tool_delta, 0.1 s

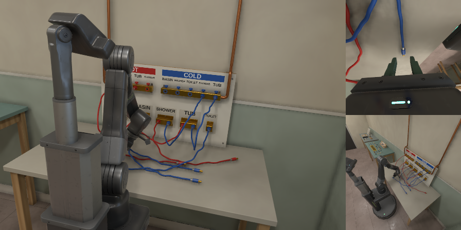R -233 646 1159, -50 87 -4, 8 0 -100, 36. Base. Camera 1531, 2 34 94, 100 -6 0

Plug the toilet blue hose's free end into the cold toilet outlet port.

R501499516500500499500 B500500500
